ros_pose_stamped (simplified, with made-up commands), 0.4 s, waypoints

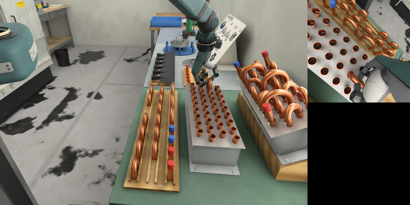R 732 -45 106, 53 -34 -78, -64 45 -63, 2, tips 18 34 105, 19 56 106, 6 45 63. Base. Camera 194 -583 468, 39 75 -53, 89 -46 -1
pose: {position: {x: 0.7321, y: -0.0455, z: 0.1061}, orientation: {x: -0.440, y: 0.833, z: -0.290, w: 0.168}}
gripper: {position: 0.0018}
thumb: {thumb_x: 0.0181, thumb_y: 0.0338, thumb_z: 0.1048}
index: {index_x: 0.0193, index_y: 0.0563, index_z: 0.1065}
middle: {middle_x: 0.0063, middle_y: 0.0448, middle_z: 0.0630}
base: {forward: 0.0000, left: 0.0000, turn_left: 0.000}

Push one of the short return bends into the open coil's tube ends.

pose: {position: {x: 0.7329, y: -0.0457, z: 0.1045}, orientation: {x: -0.441, y: 0.834, z: -0.289, w: 0.164}}
gripper: {position: 0.0066}
thumb: {thumb_x: 0.0179, thumb_y: 0.0295, thumb_z: 0.1052}
index: {index_x: 0.0185, index_y: 0.0601, index_z: 0.1068}
middle: {middle_x: 0.0063, middle_y: 0.0449, middle_z: 0.0630}
base: {forward: -0.0002, left: 0.0000, turn_left: 0.000}
